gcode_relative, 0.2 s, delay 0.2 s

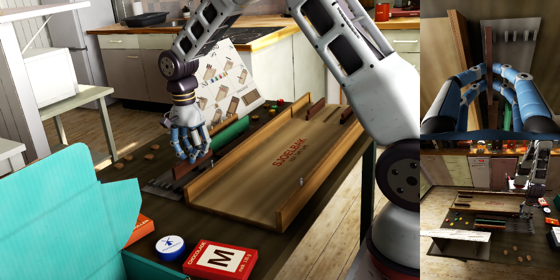R 859 -72 85, 0 1 -100, 100 -4 0, 4, tips 19 -10 146, 18 10 147, -18 10 146, -18 -11 146. Base. Camera 223 691 543, 55 -74 -39, -82 -55 -12

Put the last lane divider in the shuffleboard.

G91 G1 X-15.9 Y-47.0 Z4.0 A-0.4 B0.3 C-15.3 S0.0
